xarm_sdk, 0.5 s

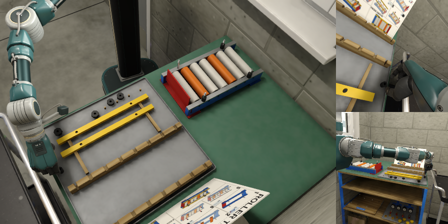R 672 -503 65, -1 1 -100, 100 -1 -1, 15, tips 15 26 124, 15 68 126, 7 43 74, -10 41 66, -21 39 59. Base. Camera 1122 -354 1013, -45 25 -86, 40 91 5
arm.set_servo_cartesian([672.0, -502.6, 65.0, -179.5, -0.3, 89.2])
arm.set_gripper_position(132)
arm.move_thumb(15.3, 25.6, 124.4)
arm.move_index(15.1, 68.0, 125.8)
arm.move_middle(6.5, 43.1, 74.4)
arm.move_ring(-10.0, 40.5, 66.0)
arm.move_little(-21.0, 38.9, 59.2)
base.move(0.0, 0.0, 0.0)

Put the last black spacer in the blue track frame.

arm.set_servo_cartesian([672.8, -500.8, 54.5, -180.1, -0.2, 89.2])
arm.set_gripper_position(131)
arm.move_thumb(15.8, 25.1, 124.4)
arm.move_index(15.4, 67.8, 125.8)
arm.move_middle(6.3, 43.3, 74.0)
arm.move_ring(-10.1, 40.4, 66.0)
arm.move_little(-21.1, 38.8, 59.0)
base.move(0.0, -0.2, 0.0)
